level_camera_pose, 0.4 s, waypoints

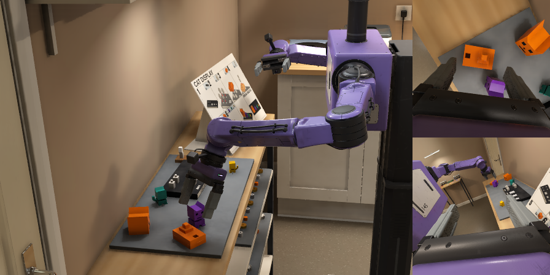R 211 619 2126, -28 7 -96, -94 19 29, 94. L -60 791 1429, -37 88 -29, -62 -1 78, 94. Base. Camera 893, -2 38 92, 100 4 0
R553655782472507404406519529094 L485698607463588471438499578094 B500500500

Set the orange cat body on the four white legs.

L480713602464588470437500577094
